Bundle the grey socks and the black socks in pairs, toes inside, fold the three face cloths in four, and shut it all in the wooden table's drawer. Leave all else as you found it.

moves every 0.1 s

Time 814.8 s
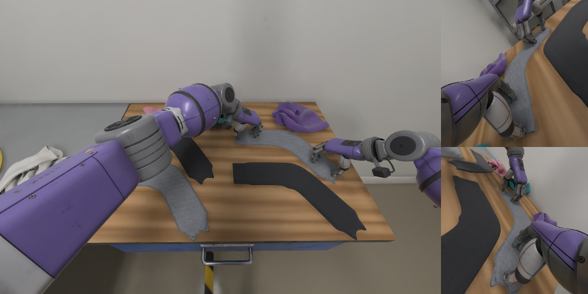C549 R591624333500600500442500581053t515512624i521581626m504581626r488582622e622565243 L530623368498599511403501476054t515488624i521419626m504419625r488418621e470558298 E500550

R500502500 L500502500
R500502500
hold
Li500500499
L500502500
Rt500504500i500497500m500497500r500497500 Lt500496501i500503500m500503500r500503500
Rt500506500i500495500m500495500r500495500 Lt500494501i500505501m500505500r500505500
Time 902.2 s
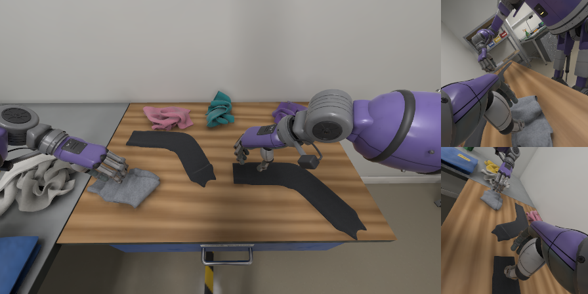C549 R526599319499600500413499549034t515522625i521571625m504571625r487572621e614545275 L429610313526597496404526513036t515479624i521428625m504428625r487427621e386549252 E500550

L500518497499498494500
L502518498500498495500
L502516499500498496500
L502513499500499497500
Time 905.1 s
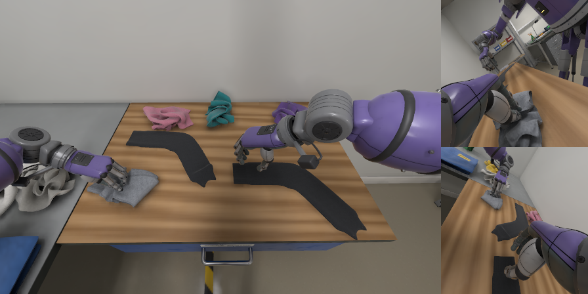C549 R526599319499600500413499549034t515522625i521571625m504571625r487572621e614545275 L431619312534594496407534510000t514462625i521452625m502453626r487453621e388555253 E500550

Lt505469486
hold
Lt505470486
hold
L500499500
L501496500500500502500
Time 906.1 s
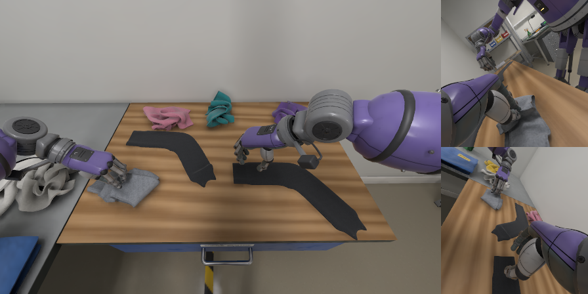C549 R526599319499600500413499549034t515522625i521571625m504571625r487572621e614545275 L432613311525597497404525512000t513461624i520451625m502452626r487453621e386551252 E500550

L507484498501502507500
L508484498501502507500
L509484498501502506500e498489501
L511485499501502505500
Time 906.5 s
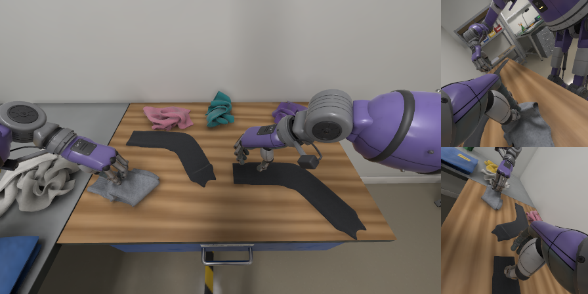C549 R526599319499600500413499549034t515522625i521571625m504571625r487572621e614545275 L435607311515599498402516516000t513461624i520451625m502452626r487453621e385547251 E500550

L512486499500502505500
L511488498500502505500
L510489498501502504500
L508492498501502503500
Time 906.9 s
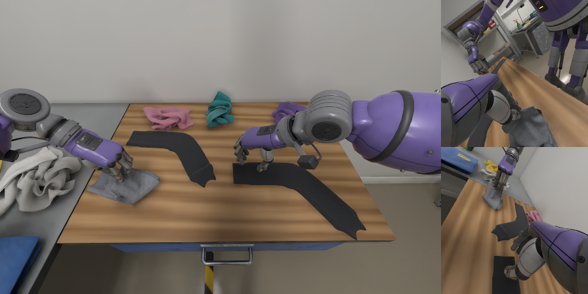C549 R526599319499600500413499549034t515522625i521571625m504571625r487572621e614545275 L440602310508600499402508519000t513461624i520451625m502452626r487453621e385545252 E500550

L506495499
L503498500
L501499500500500500500
hold
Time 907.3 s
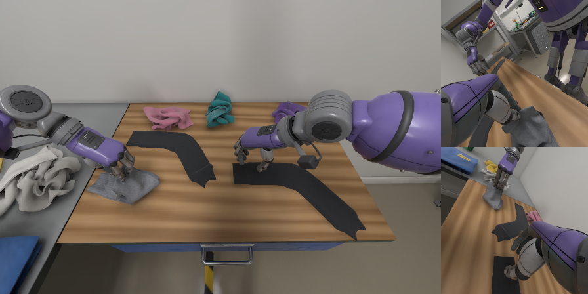C549 R526599319499600500413499549034t515522625i521571625m504571625r487572621e614545275 L441601310507600499402507519000t513461624i520451625m502452626r487453621e385545253 E500550

hold
hold
L504501500
L508501500499500499500
L512500500499500498500
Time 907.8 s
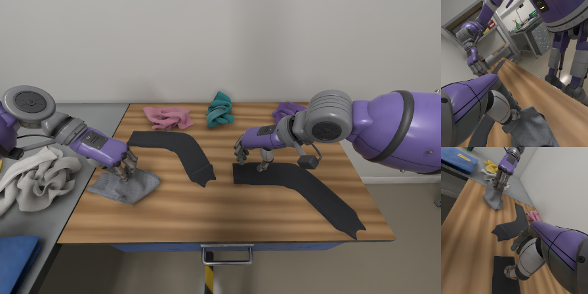C549 R526599319499600500413499549034t515522625i521571625m504571625r487572621e614545275 L443601310508600498402509519000t513461624i520451625m502452626r487453621e385545254 E500550

L513500501500500497500
L510501501499500495500
L506503501499500494500
L502509502499499491500
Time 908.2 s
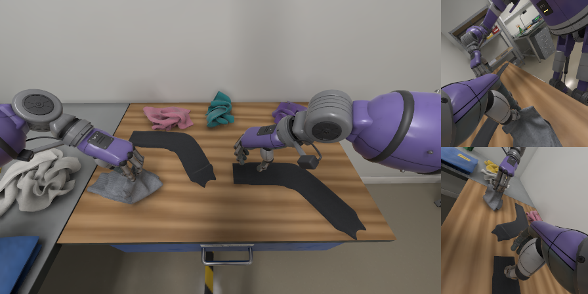C549 R526599319499600500413499549034t515522625i521571625m504571625r487572621e614545275 L447602310516599497403516519000t513461624i520451625m502452626r487453621e386547255 E500550

L498514502498498489500
L495514502498498490500
L493512502499499492500
L490510502499499494500
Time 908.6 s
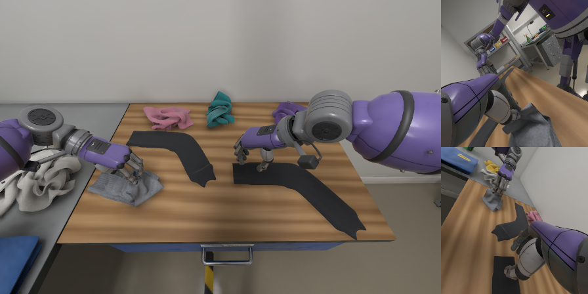C549 R526599319499600500413499549034t515522625i521571625m504571625r487572621e614545275 L446608311530595495406531516000t513461624i520451625m502452626r487453621e387551254 E500550

L486509502499498495500
L485508502499498496500
L485508502499498496500
L486508502500498497500
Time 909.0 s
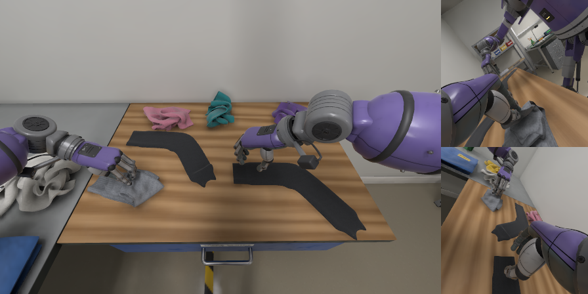C549 R526599319499600500413499549034t515522625i521571625m504571625r487572621e614545275 L439611312537593495408537513000t513461624i520451625m502452626r487453621e387553254 E500550

L487510502500499498500
L488510502500499498500
L488510502
L490510501500498499500e501501503
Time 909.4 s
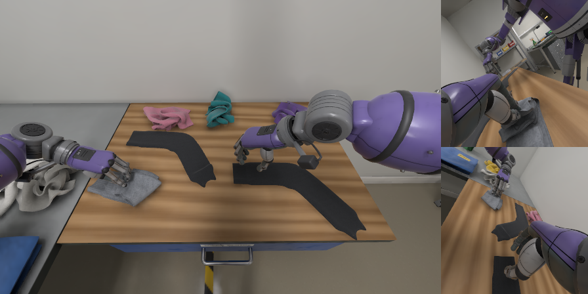C549 R526599319499600500413499549034t515522625i521571625m504571625r487572621e614545275 L434615313539592495409540512000t513461624i520451625m502452626r487453621e388555254 E500550

L492509501
L493507501
L495505500499500499500
L497503500
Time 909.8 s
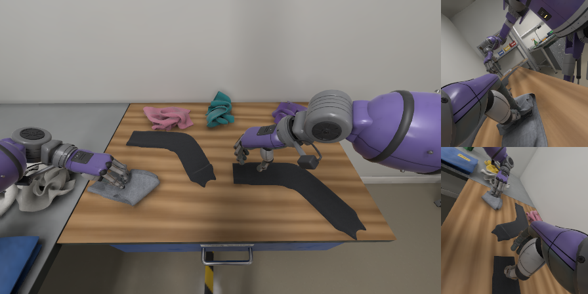C549 R526599319499600500413499549034t515522625i521571625m504571625r487572621e614545275 L432618313541591495409541510000t513461624i520451625m502452626r487453621e389556255 E500550

L499501500500499500500
hold
L500500500
hold
Lt505471487
Lt504480492i500509496m502503497r500495501
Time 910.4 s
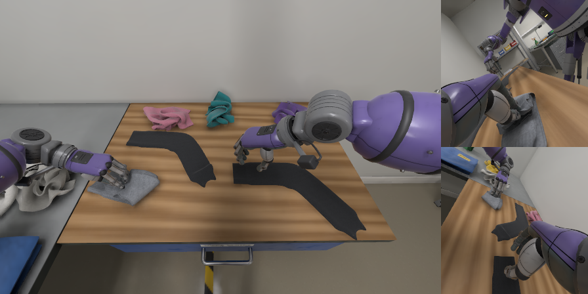C549 R526599319499600500413499549034t515522625i521571625m504571625r487572621e614545275 L432618313541591496409541509000t513461624i520451625m502452626r487452621e389556255 E500550

L499499500t503499498i501493500m502490499r499485501
L498499501t502512500i500483501m501484500r500483501
L497499501t501515501i499482501m501486500r501490499
L498499500t500514501i499486500m501487500r501491499
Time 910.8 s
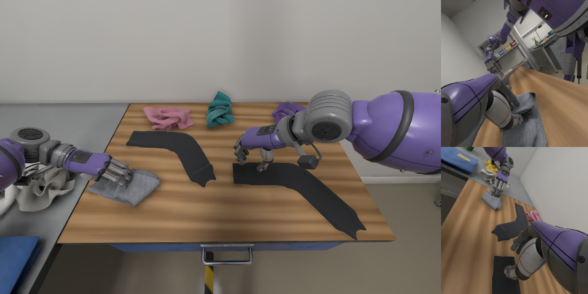C549 R526599319499600500413499549034t515522625i521571625m504571625r487572621e614545275 L431618313541591496409541509022t515472625i521434626m504436625r487436622e389556255 E500550

L498499500t500505500i500495499m501494500
L498499500m500497500r500496500
L498499500
L498499500
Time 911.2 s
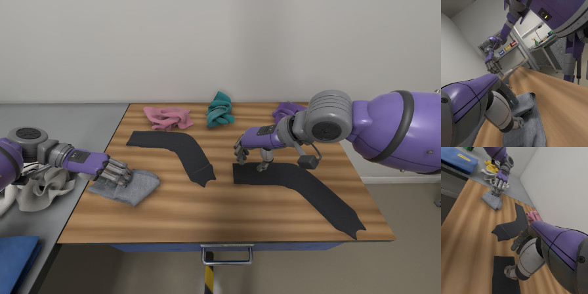C549 R526599319499600500413499549034t515522625i521571625m504571625r487572621e614545275 L430617313541591496409541509028t515475624i521431625m504432625r488431621e389556255 E500550

hold
L499499500
L499498500
L499494500500501503500
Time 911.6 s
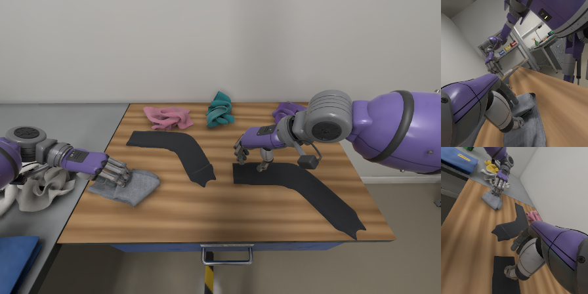C549 R526599319499600500413499549034t515522625i521571625m504571625r487572621e614545275 L429617313540591496409540509028t515475624i521431625m504432625r488431621e388555255 E500550

L498490501501502505500
L498486501501504508500
L499483500502505510500
L501484499502506511500
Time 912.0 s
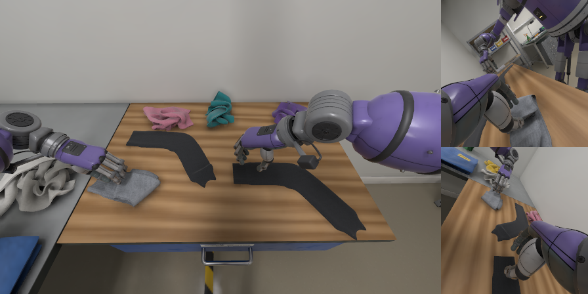C549 R526599319499600500413499549034t515522625i521571625m504571625r487572621e614545275 L428610313528596496405528516028t515475624i521431625m504432625r488431621e387551254 E500550

L504487499503507512500
L509491499503509512500
L514493498503509511500
L518494497503509510500
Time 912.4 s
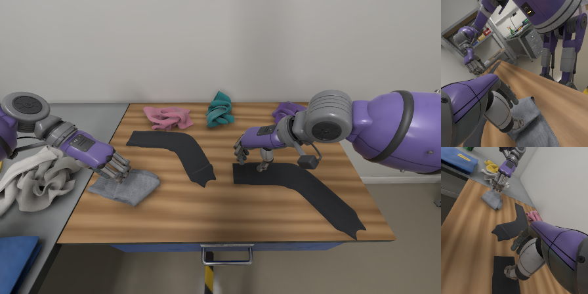C549 R526599319499600500413499549034t515522625i521571625m504571625r487572621e614545275 L432607313510599498405510529028t515475624i521431625m504432625r488431621e387548255 E500550

L519496496502508509500
L517498497502506507500
L513499498501504504500
L507499499501503502500
